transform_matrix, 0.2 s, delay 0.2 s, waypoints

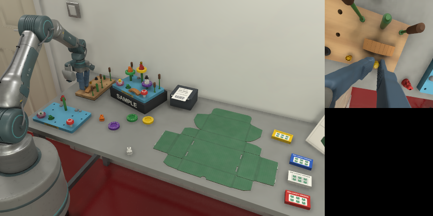R 641 194 35, -6 0 -100, -100 -3 6, 13. Base. Camera -438 -874 901, 73 37 -57, 45 -89 -1
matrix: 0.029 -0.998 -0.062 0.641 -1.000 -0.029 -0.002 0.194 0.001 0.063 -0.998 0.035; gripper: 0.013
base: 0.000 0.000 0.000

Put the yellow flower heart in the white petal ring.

matrix: 0.029 -0.998 -0.063 0.641 -1.000 -0.029 -0.001 0.194 -0.001 0.063 -0.998 0.062; gripper: 0.009
base: 0.000 0.001 0.000
